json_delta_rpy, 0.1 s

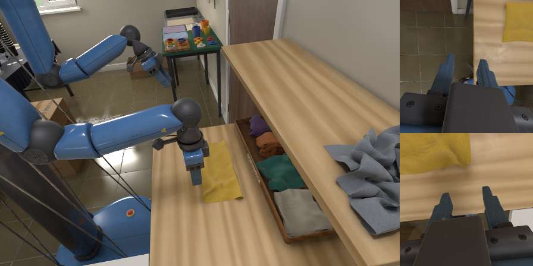R 498 -176 149, 0 0 -100, 5 -100 0, 50. L 440 272 241, 47 -9 -88, -18 -98 0, 38. Base. Camera 493 -603 668, 6 76 -65, 99 -14 -8

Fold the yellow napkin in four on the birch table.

{"base": {"forward": 14.8, "left": -0.7, "turn_left": -0.1}}
